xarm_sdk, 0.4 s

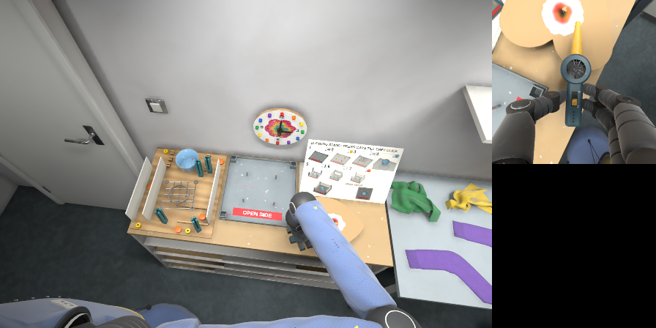R 539 -689 98, 8 -23 -97, -93 -36 0, 23, tips 0 -23 176, 15 23 178, -15 23 178. Base. Camera 131 -499 1312, 52 6 -85, 11 -99 0
arm.set_servo_cartesian([539.2, -689.1, 98.0, 179.7, -13.8, -69.1])
arm.set_gripper_position(130)
arm.move_thumb(0.0, -22.6, 175.8)
arm.move_index(15.2, 23.2, 177.6)
arm.move_middle(-15.2, 23.2, 177.7)
base.move(0.0, 0.0, 0.0)

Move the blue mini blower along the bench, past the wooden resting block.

arm.set_servo_cartesian([540.2, -816.2, 98.5, 180.2, -14.2, -59.8])
arm.set_gripper_position(48)
arm.move_thumb(0.0, 7.9, 160.8)
arm.move_index(15.2, -2.7, 167.6)
arm.move_middle(-15.2, -2.0, 167.9)
base.move(0.0, -0.1, 0.0)
